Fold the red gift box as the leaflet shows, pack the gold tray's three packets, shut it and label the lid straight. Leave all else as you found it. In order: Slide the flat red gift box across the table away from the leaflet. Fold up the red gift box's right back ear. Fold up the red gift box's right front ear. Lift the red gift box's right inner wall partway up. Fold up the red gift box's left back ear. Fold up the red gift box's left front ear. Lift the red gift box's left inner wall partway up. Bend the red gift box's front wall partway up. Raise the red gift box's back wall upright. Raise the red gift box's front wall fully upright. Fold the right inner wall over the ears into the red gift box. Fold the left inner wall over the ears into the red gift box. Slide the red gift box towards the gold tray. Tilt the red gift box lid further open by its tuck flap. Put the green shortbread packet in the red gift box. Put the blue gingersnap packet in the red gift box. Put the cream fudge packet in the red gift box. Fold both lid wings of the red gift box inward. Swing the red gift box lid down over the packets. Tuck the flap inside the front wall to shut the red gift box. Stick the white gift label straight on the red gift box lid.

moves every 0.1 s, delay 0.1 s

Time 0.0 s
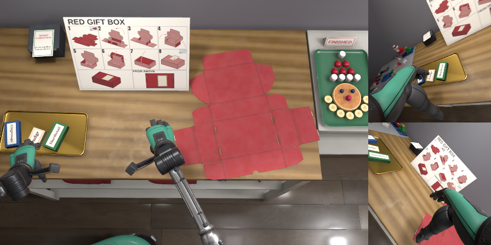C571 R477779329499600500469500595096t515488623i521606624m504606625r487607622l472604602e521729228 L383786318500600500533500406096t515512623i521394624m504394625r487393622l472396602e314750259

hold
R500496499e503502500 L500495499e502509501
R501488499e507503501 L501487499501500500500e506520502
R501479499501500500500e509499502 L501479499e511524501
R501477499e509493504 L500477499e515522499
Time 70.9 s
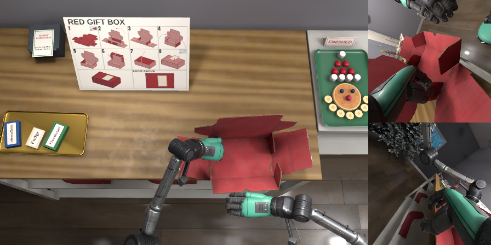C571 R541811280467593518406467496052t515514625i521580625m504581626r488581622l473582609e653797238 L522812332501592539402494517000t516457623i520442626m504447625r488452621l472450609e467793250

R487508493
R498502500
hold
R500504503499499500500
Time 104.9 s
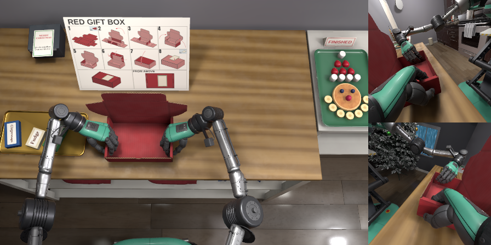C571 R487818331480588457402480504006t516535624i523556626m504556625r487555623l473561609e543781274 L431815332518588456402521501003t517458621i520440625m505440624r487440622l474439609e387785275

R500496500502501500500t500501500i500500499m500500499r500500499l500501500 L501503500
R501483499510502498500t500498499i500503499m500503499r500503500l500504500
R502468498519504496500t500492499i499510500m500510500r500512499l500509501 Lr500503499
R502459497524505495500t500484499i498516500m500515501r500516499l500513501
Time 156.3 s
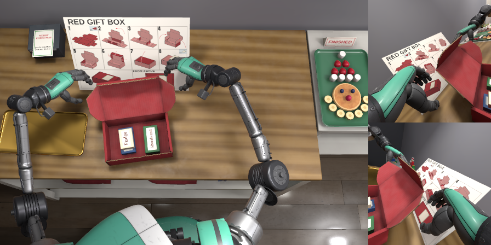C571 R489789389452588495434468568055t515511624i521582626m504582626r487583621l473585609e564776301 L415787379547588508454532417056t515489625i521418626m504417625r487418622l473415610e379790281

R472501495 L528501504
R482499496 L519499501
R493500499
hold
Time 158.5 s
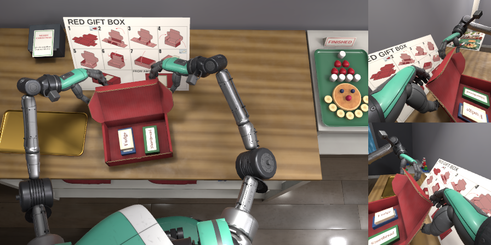C571 R478782380453582468426484566057t514510624i521582626m504582626r487583621l473585609e555771308 L429779374554582481446516418057t514490625i521418626m504417625r487418622l473415610e386782289

R493498492498506504500 L508497494499493495500t502497500
Rt502503500 Lt504496500
Rt503504500 L501500501t505495500
Rt503505500 Lt505494500
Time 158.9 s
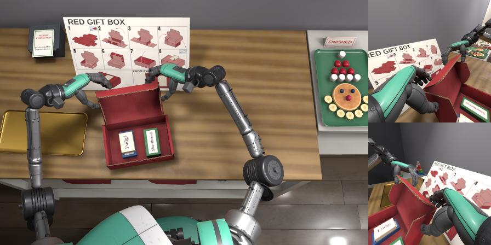C571 R475780376445578470435482574058t513509624i521582626m504582626r487583621l473585609e559774305 L432778371562577486457518412059t512492624i521418626m504417625r487418622l473415610e385789285

Lt506494500
hold
Rt504505501 Lt506495500
Lt506495500
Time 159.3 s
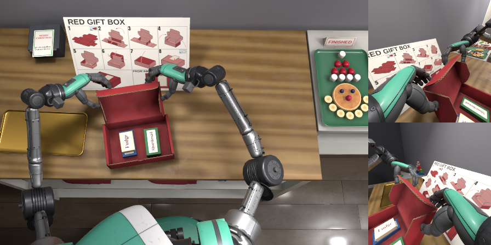C571 R475780376444578470435482574057t514510624i521582626m504582626r487583621l473585609e559774305 L432778371562577486457518412057t513490624i521418626m504417625r487418622l473415610e385789285

Rt504505500 Lt506495500
Rt504505500
hold
hold
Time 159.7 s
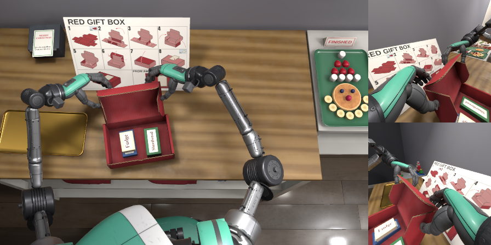C571 R475780376444578470435482574055t515511625i521582626m504582626r487583621l473585609e559774305 L432778371562577486457518412056t515489624i521418626m504417625r487418622l473415610e385789285

Lt505496500
hold
R501500495502500500500 L502500495502500500500
R503502485505500501500 L504501484506499501500
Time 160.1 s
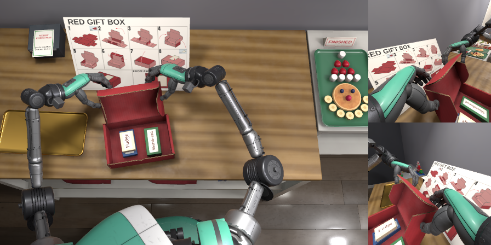C571 R475780376444578470435482574055t516512625i521582626m504582626r487583621l473585609e559774305 L432778371562577486457518412056t516489624i521418626m504417625r487418622l473415610e385789285

R504503475509499502500t502503500 L506502474509499502500
R504504470510498502500 L507502469510499502500
R504506470511499501500 L508504469511499501500t502498501
R504509471511499501500t500499500 L507507470511499501500
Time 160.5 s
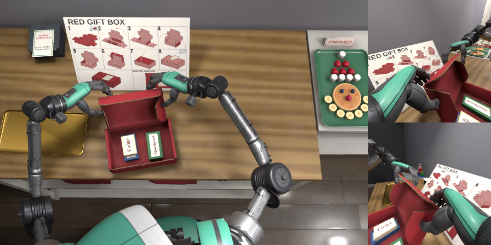C571 R477780369443579478435473571052t517515624i521582626m504582626r487583621l473585609e567777298 L434779363560579495457527414053t518486624i521418626m504417625r487418622l473415610e382796277

R504511471511499502500t499498500 L506509471511500502500t500501501
R503511471509499502500t497496500i501500500 L506510471509501502500t498503500
R503513470507499501500t495496500 L506511471507501501500t496504500
R503514471505499500500t493495500i502499500 L506513472505500501500t494504500
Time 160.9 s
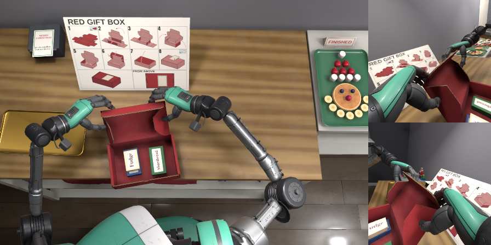C571 R479783358441580489436462566052t520516624i520583626m504582626r487583621l473585609e577779287 L436781351559580507458538418053t521485625i521417626m504417625r487418622l473415610e380804265

R503516473504499500500t492496500e519492478 L506516475t493503500
R502519475t492498500i503496500 L506519477502501500500t492503500i501502500
R501523477t490500500 L505523479501501500500t491503500i502503500
R501526479t491504500i502497500m500499500r500496500l500496500 L505526480t489503500i502504500
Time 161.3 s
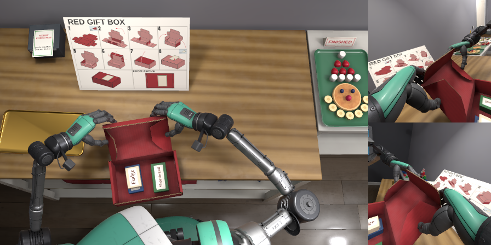C571 R480787347441580493437458565060t522509624i519586625m504582626r487583621l473585609e585776278 L437785340559580511458541419056t522487624i519415625m504417625r487418622l473415610e378809254

R500525483t491514499i502493500m500497499 L505525485t490500500i502502500r500501500e506510473
R498519491t489527498i502486500m500494499 L505518493t492492500i502505500m500502500r500503500l500504500e507508483
R497512498504498501500t488540494i503477499m500492498l500499500 Lt496488500
Rt487541493i502473500m500493499 L501502502t501490500i500504500m500503500l500501500
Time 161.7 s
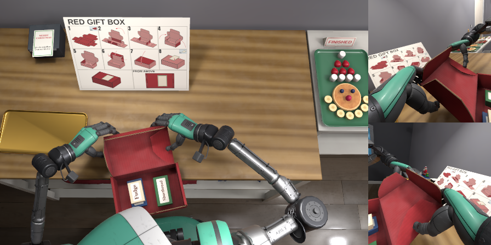C571 R481793340442581491436461566065t532506623i519593624m504579625r488579621l473581609e588773273 L438792334558581510457541419057t514489624i521416625m504418625r487419622l473416610e379812245

Rt486536494i502476500m500497499 Lt501505500i500501500m500499500r500497500l500497500
Rt485529496i502479500m500501500 Li500501500
Rt484521499i502482501m500504501 Lt500507500
Rt483515500i502485501m500505501 L500501502
